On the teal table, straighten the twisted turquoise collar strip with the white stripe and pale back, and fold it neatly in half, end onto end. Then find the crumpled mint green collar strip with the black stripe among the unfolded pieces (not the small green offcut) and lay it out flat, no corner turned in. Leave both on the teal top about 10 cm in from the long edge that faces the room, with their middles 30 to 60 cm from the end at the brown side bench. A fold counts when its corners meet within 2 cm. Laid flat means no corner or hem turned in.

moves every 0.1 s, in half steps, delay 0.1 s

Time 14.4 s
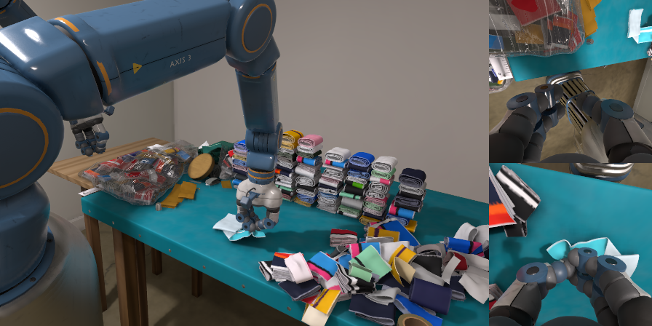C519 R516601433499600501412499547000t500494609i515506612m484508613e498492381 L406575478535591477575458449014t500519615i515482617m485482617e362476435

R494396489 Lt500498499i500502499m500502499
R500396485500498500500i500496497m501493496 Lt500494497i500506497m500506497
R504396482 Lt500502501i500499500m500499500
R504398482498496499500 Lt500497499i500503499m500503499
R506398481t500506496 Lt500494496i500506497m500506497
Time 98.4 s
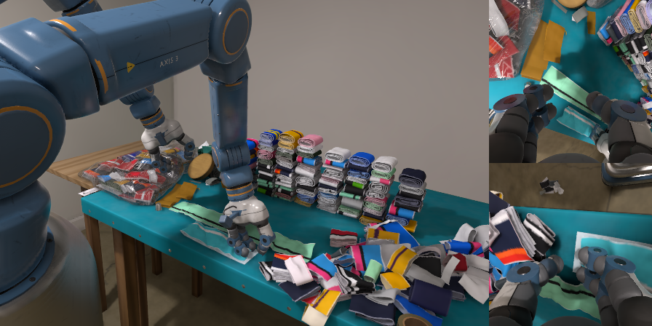C519 R514611421529594481422534552017t500480616i516519617m485519617e491496388 L461579474539588525589457512040t500532616i515469617m485470618e405472423

R507500494
R504502495
R503504499
R500504500
hold
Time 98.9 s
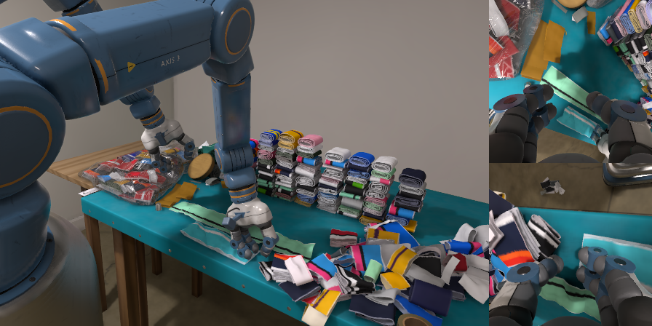C519 R516611420529594481422534552017t500480616i516519617m485519617e491496388 L461579474539588525589457512040t500532616i515469617m485470618e405472423

Ri499501501
R501502498
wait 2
R501498498
R501490498
R503470499i499501501
R503452497
R503454497
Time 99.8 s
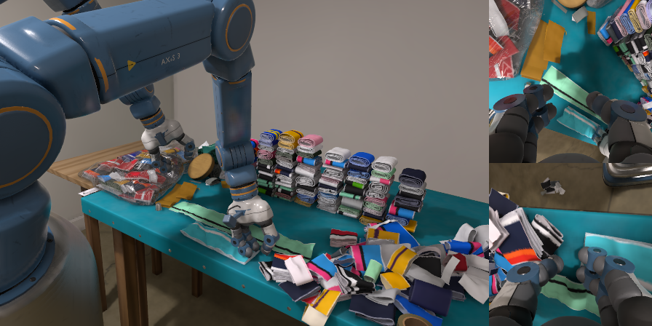C519 R516608419529594481422534552017t500480616i515519618m485519617e492493387 L461579474539588525589457512040t500532616i515469617m485470618e405472423

R504464500i500500499
R503480499500502500500
hold
hold
hold
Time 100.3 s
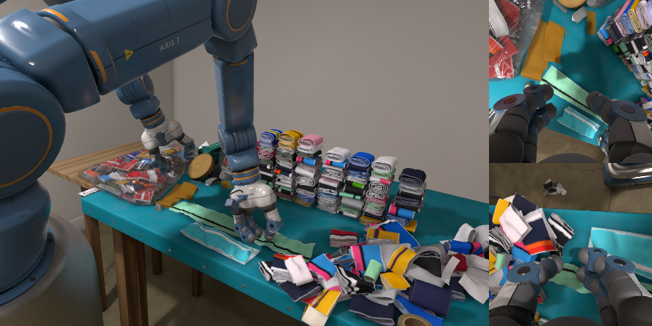C519 R517601419528594481422534553017t500480616i515519617m485519617e492488384 L461579474539588525589457512040t500532616i515469617m485470618e405472423

R510484502505500504500t500494500i501506500m500506500
R520464504509498510500t500488500i501511500m500511500
R533446504512498518500t500484500i500516500m500516500
R541434505515500524500t500483500i500517500m500517500
R545428507517500525500m500513500
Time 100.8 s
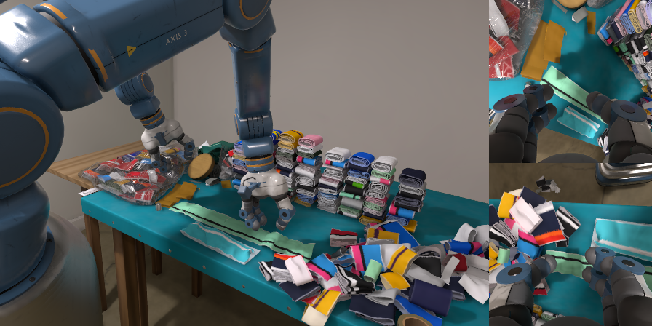C519 R523592420519597488419522554039t500468616i515530617m485530617e497483377 L461579474539588525589457512040t500532616i515469617m485470618e405472423

R545428507516500523500i500508500
R535442505513500519500
R524458504511500516500
R512478503
R504494500
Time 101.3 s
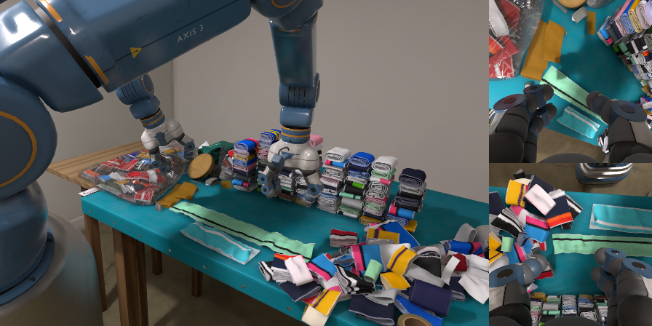C519 R533576422501600501417500556059t500458616i515540617m485540617e508479362 L461579474539588525589457512040t500532616i515469617m485470618e405472423

hold
hold
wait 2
R490512498497500497500t500506500i500495500m500494500
R481526494494500493500t500511500i500489500m500489500
R470540489492500488500t500512500i500488500m500488500
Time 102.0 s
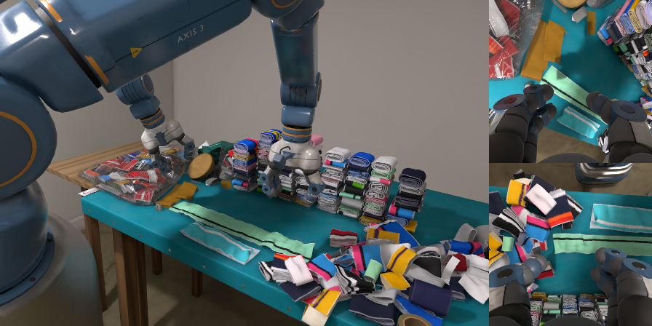C519 R532577422502600500417501555058t500459616i515539617m485539617e507479362 L461579474539588525589457512040t500532616i515469617m485470618e405472423

R463552486489500484500t500512500i500488500m500488500
R459556484489500484500t500513500i500488500m500487500
R460556487489500484500t500505499i500496500m500496499
R460556487488500484500t500508496i500493497m500493497
R463556486489500484500t500504500i500496500m500495500
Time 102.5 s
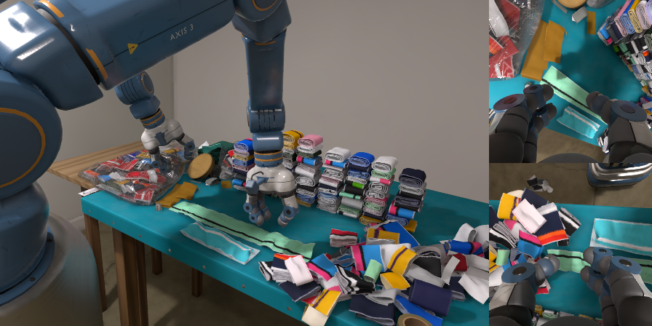C519 R522591418515598490418518554026t500475616i515524618m485524618e500481372 L461579474539588525589457512040t500532616i515469617m485470618e405472423

R474548490493500490500t500503499i500497499m500497499
R485538493497500497500t500508496i500494497m500494497
R494532495t500501501i500498501m500498501
R495530498t500502500i500498500m500498500
R496524498t500497503i500502502m500502502
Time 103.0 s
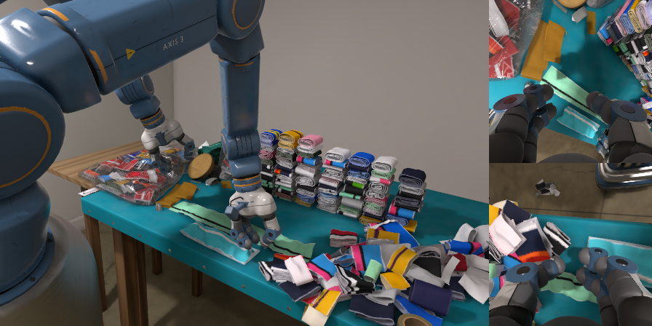C519 R516604416522596485420527553014t500482613i515519615m485518616e494487382 L461579474539588525589457512040t500532616i515469617m485470618e405472423

R496518498t500500501i500499500m500499500
R499508497t500505498i500496498m500495498
R499502497t500499501i500500501m500500501
hold
hold
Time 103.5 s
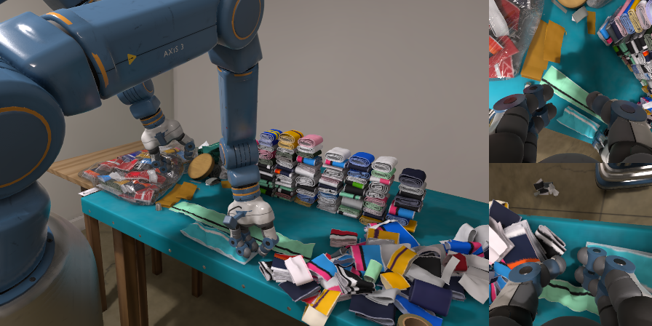C519 R515608415522596485420527553011t500483615i515518616m485516616e494490384 L461579474539588525589457512040t500532616i515469617m485470618e405472423

R497498503501486503500t500500501i500498500m500499500
R494498504502470505500t500502499i500498499m500498499
R494496504503454508500t500501500i500498500m500499500
R492494508503442512500
R490496509504436515500
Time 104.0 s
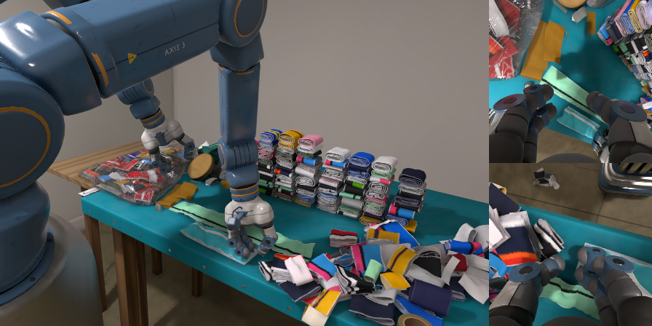C519 R514608416521597491409523535013t500482616i515518617m485517617e496489382 L461579474539588525589457512040t500532616i515469617m485470618e405472423

R490498507505436513500
R491500509501436513500
R491502509496436514500
R490504509496436514500
R490506507496438514500
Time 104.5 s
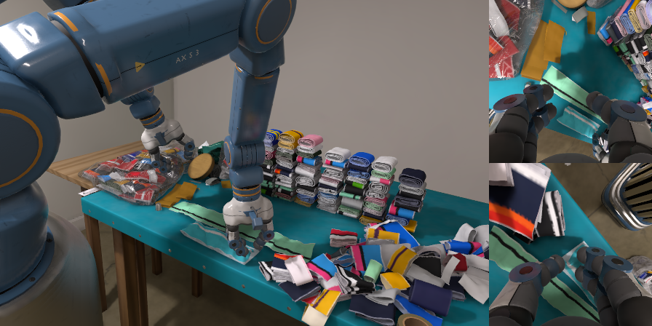C519 R512608419510600501404510475013t500481616i515517618m485517618e505490373 L461579474539588525589457512040t500532616i515469617m485470618e405472423

R493504506495450511500
R496502505497464507500
R497502503500482504500
hold
R498498499500500500500
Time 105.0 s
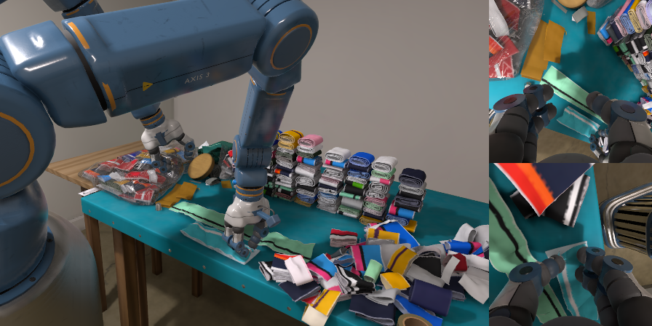C519 R510609420500600501421501439013t500481616i515517618m485517618e511496369 L461579474539588525589457512040t500532616i515469617m485470618e405472423

hold
hold
R501502498501500498500
R501506498502502495500
R498512499505504494500
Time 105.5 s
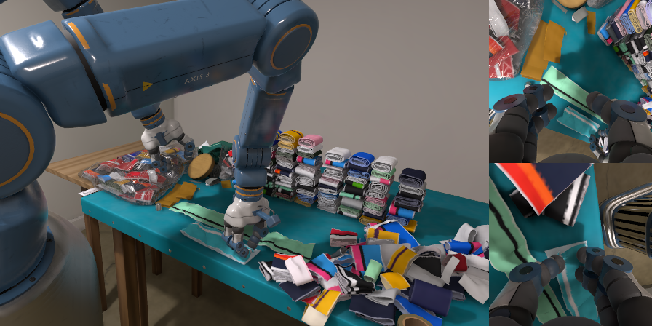C519 R510609420501600501421501439013t500481616i515517618m485517618e511496369 L461579474539588525589457512040t500532616i515469617m485470618e405472423

R498512499506504492500
R499510497505502494500
R499506497504502495500
R498504499
hold
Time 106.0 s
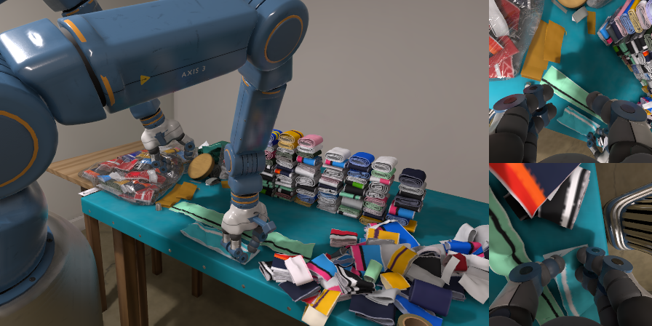C519 R510612420507600505419509442013t500481616i515517617m485517617e508495372 L461579474539588525589457512040t500532616i515469617m485470618e405472423

hold
hold
R502502501498498499500t500495499i500506500m500506500
R502502501497496501500t500490499i500511500m500511500
R504504502498496504500i500512500m500511500
R505504502498496504500t500495500i500510500m500511500
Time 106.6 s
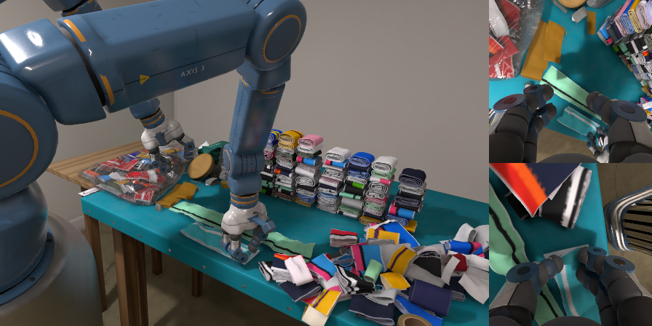C519 R510612420507600504420508440019t500478616i515520617m485520617e508495372 L461579474539588525589457512040t500532616i515469617m485470618e405472423

R504502502496494505500i500508500
R501504503496494505500t500500501m500507501
R501504503497496503500i500504501
R502502501497496501500t500501500i500504501m500505501
Rt500507497i500497500m500498500
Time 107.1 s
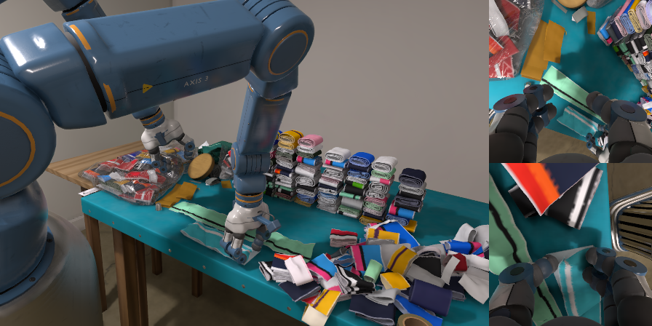C519 R511613421503600502423503437033t500473616i516528616m485528616e510499371 L461579474539588525589457512040t500532616i515469617m485470618e405472423

Rt500511494i500491497m500492498
Rt500512494i500489497m500490497
Rm500492498
Rt500503499i500496499
R500500500t500500502i500499501m500499501
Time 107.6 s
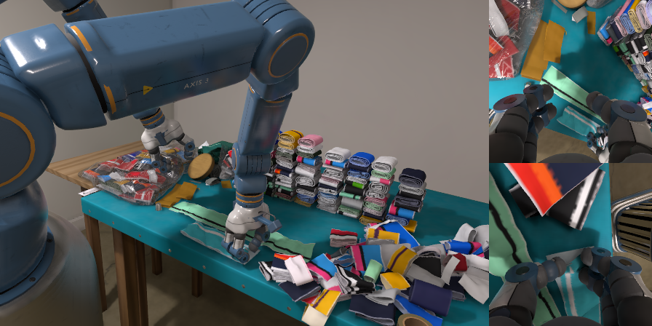C519 R511613421503600501423503436014t500484611i515521614m485521614e510499371 L461579474539588525589457512040t500532616i515469617m485470618e405472423

Rt500498502i500501501
Rt500498502i500501501m500501501
Rt500498502i500502501m500502501
Rt500497503i500502502m500503502
Rt500497502i500503502
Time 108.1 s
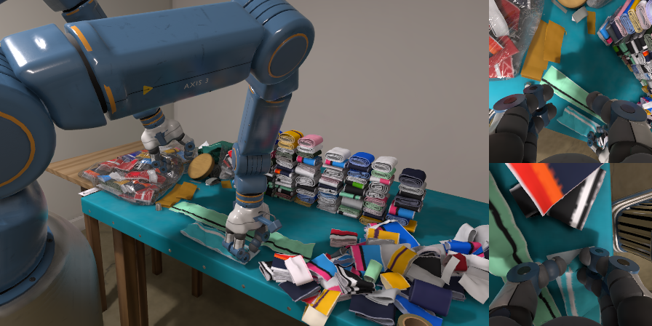C519 R511613421503600501423503436014t500483613i515520615m485520615e510499371 L461579474539588525589457512040t500532616i515469617m485470618e405472423

hold
Rt500498501
Rm500503502
R498496499
R498490499
R498484499t500495501i500502501
R498476499t500494501i500503501m500503501
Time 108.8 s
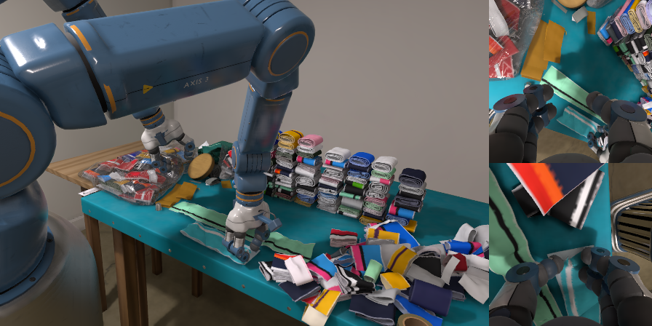C519 R511612421503600501423503436020t500480615i515522616m485522617e510498371 L461579474539588525589457512040t500532616i515469617m485470618e405472423

R490480502501502503500m500502500
R482486507500504504500
R482494507498504504500
R487498505
R493500501499502502500
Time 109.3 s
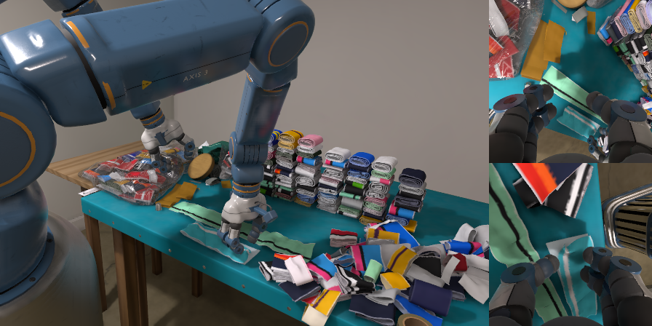C519 R508608423501600501422501438028t500474616i515525617m485525617e510496370 L461579474539588525589457512040t500532616i515469617m485470618e405472423

hold
hold
R499498497501498498500t500502500i500498500m500499500
R501498494t500506500i500495500m500495500
R501500487502496496500
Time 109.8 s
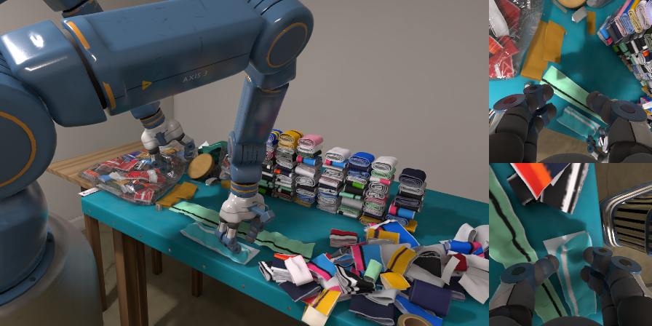C519 R507608423500600501422501438028t500474616i515525617m485525617e509495371 L461579474539588525589457512040t500532616i515469617m485470618e405472423

R503500484504494495500t500506500i500495500m500495500
R502498486504494495500t500506500i500495500m500495500
R502498486502494496500t500506500i500495500m500495500
R501500487502496496500t500506500i500494500m500495500
R500500491i500494500m500494500
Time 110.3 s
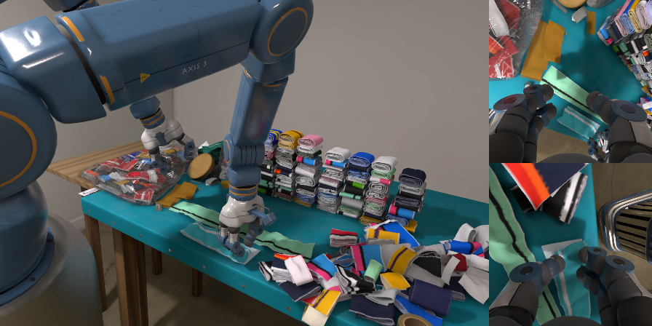C519 R508608419504600503425505434013t500482616i515518618m485518618e509492370 L461579474539588525589457512040t500532616i515469617m485470618e405472423

R501500494501498498500t500503499i500498499m500498499
Rt500506497i500495498m500495498
Rt500501500i500497501m500497501
Rm500497502
Rt500498501
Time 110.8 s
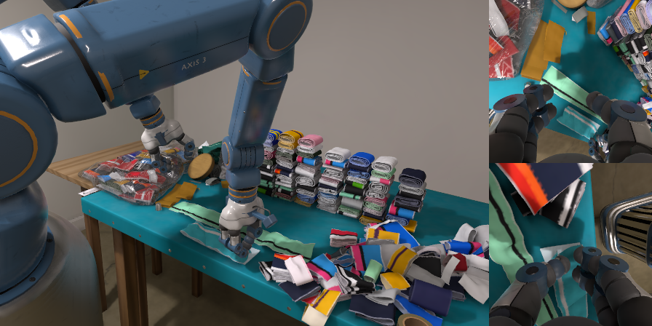C519 R508608418505600504426507433002t500488615i515513617m485513617e508491370 L461579474539588525589457512040t500532616i515469617m485470618e405472423

R500502500m500499500
R501506498499502502500
R499510497
R499512497499500502500
R501514498498500504500
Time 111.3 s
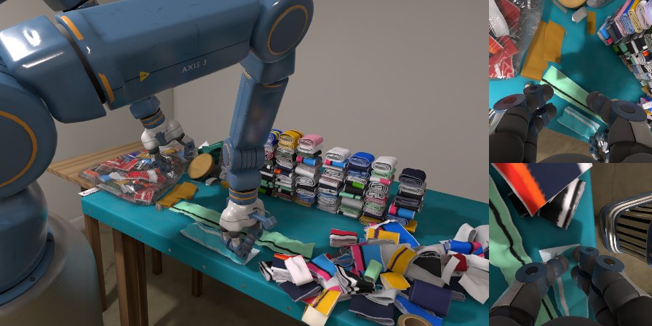C519 R508609417505600504425506434002t500487616i515512619m485511619e509492370 L461579474539588525589457512040t500532616i515469617m485470618e405472423

R501514498
R501510498
R501506498499500502500
R499506497
Rm500500501
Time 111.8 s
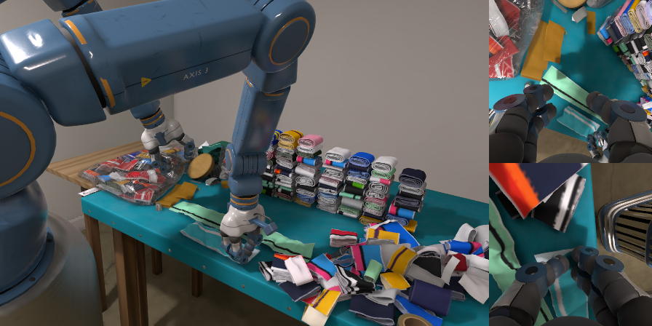C519 R508612417502600503425504434002t500487616i515511619m485511618e510496370 L460579474539588525589457512040t500532616i515469617m485470618e405472423

hold
hold
Rt500492499
hold
Rt500492499
Rt500490500
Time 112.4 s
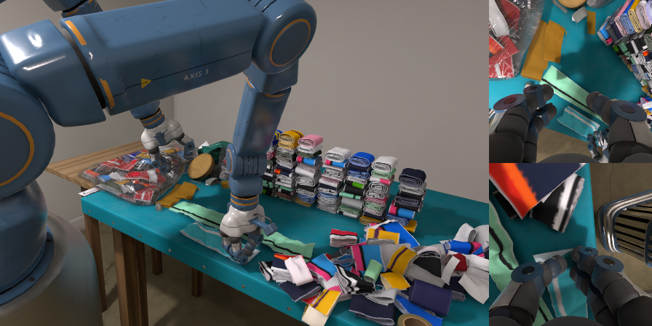C519 R508612417502600503425503434005t500482615i515510618m485510618e510496370 L460579474539588525589457512040t500532616i515469617m485470618e405472423

Rt500488501
Rt500487501
Rt500487501
hold
Rt500494500
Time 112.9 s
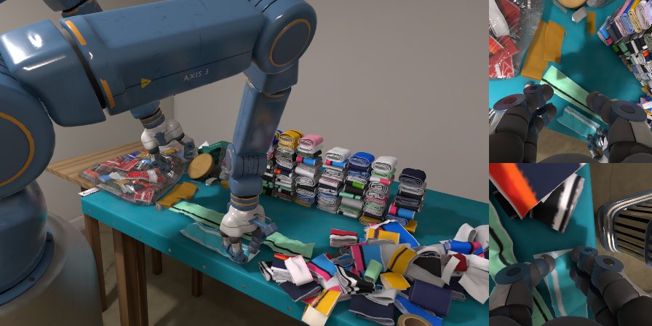C519 R508612417502600503425503434020t500467616i515510618m485510618e510496369 L460579474539588525589457512040t500532616i515469617m485470618e405472423

hold
hold
hold
R502504501495502502500
R504504502493502506500
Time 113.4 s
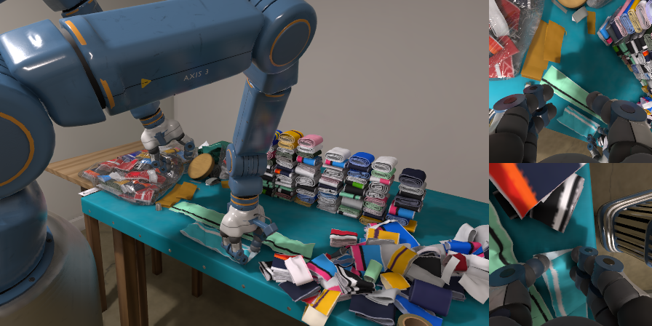C519 R508612417502600502425503434026t500461616i515510618m485510618e510496369 L460579474539588525589457512040t500532616i515469617m485470618e405472423

R505504502496504505500
R505504502497508503500
R508506501497510501500
R508506501500508500500
R506508501497506501500
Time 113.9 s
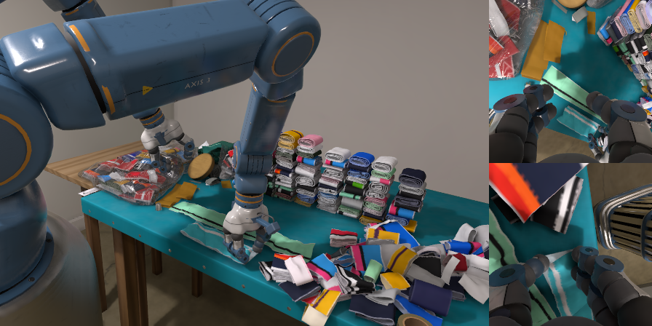C519 R509612418498600499421497438028t500461616i515511619m485512619e512499369 L460579474539588525589457512040t500532616i515469617m485470618e405472423

R504510502497502503500
hold
hold
R503504499
R503498499
R502490501
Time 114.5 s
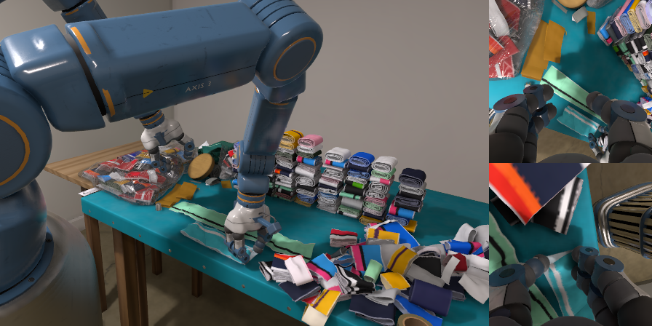C519 R510612418496600498421495439028t500461616i515511619m485512620e513500368 L460579474539588525589457512040t500532616i515469617m485470618e405472423

R497482501
R493478506
R490480513
R492488512
R498494505
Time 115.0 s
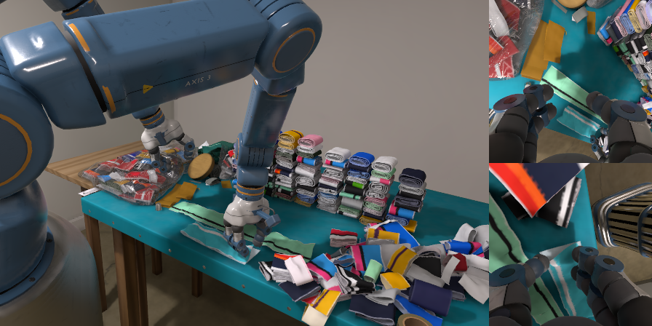C519 R509608420496600497421495439027t500461616i515511619m485511619e512497368 L461579474539588525589457512040t500532616i515469617m485470618e405472423

hold
hold
hold
hold
R503502499
R506504496
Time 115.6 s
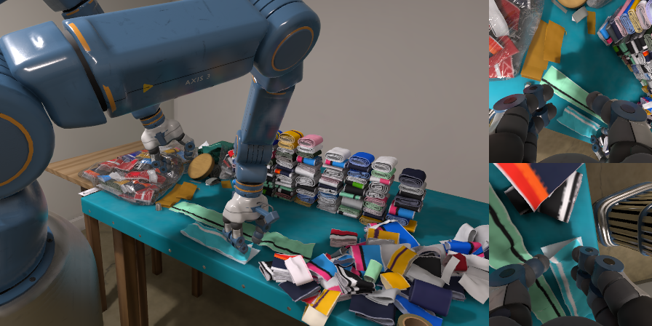C519 R508607420496600497421495439027t500461616i515511619m485511619e511497369 L461579474539588525589457512040t500532616i515469617m485470618e405472423

R509506495
R510508493
R509508495
R506504496
hold
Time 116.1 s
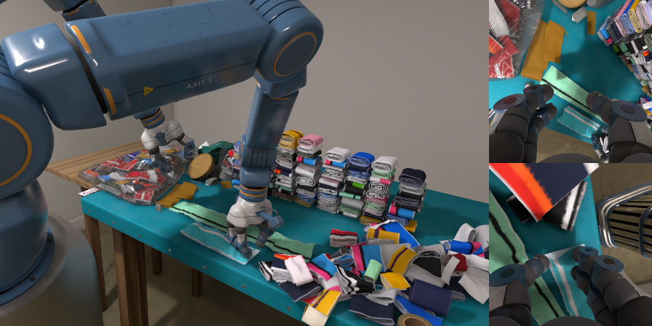C519 R511609419496600497421495439027t500461616i515511619m485511619e512498368 L461579474539588525589457512040t500532616i515469617m485470618e405472423

R501500498
R500500500
hold
R500498500t500510500i500508500m500508500
R500490500t500504500i500521499m500522500
R500478500t500497499i500527500m500527499
R498464499t500492500i500524500
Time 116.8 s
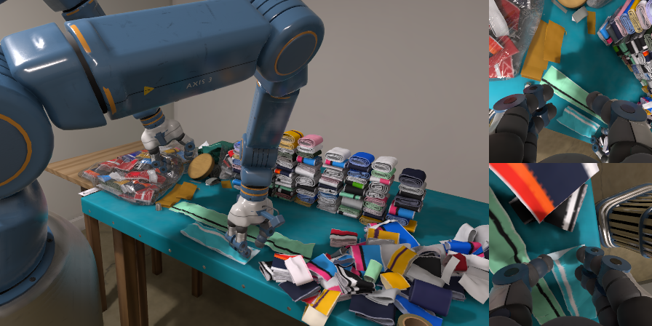C519 R511608419496600497421495439032t500466616i515520618m485521619e512498367 L461579474539588525589457512040t500532616i515469617m485470618e405472423

R499452497t500493500i500516499m500515498
R501440498
R503430497
R503426497
R503428497
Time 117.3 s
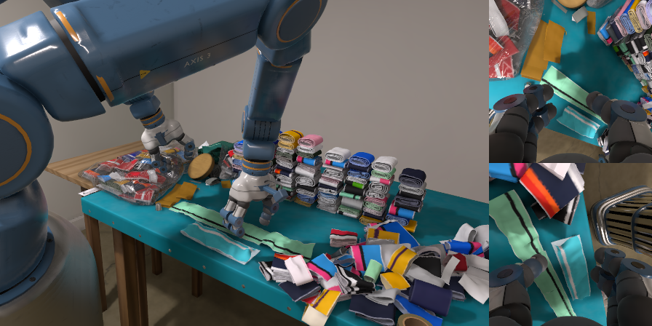C519 R512592419496600498421496439059t500458616i515540618m485539618e511488363 L461579474539588525589457512040t500532616i515469617m485470618e405472423

R502442496
R501460498
R501480498
R500494500
hold
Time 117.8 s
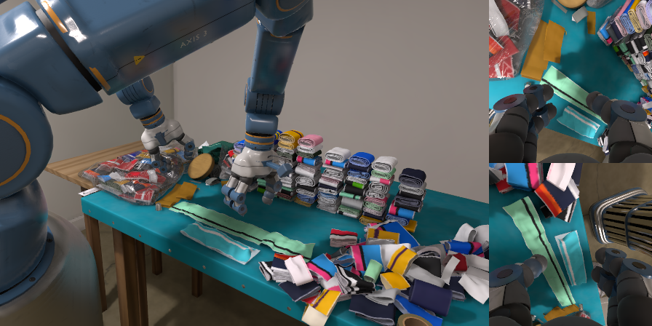C519 R512581418496600497421495439059t500458616i515540617m485540617e510479358 L461579474539588525589457512040t500532616i515469617m485470618e405472423

hold
hold
hold
hold
hold
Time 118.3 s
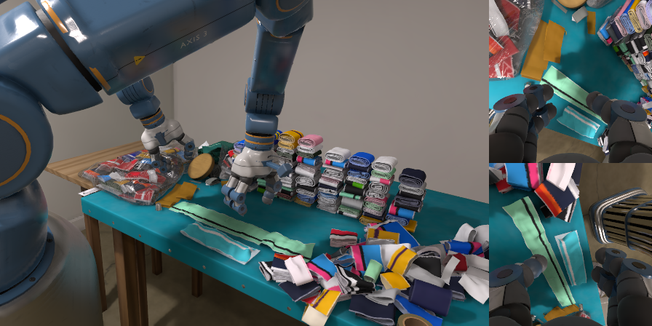C519 R512581418496600497421495439059t500458616i515540617m485540617e510479358 L461579474539588525589457512040t500532616i515469617m485470618e405472423

hold
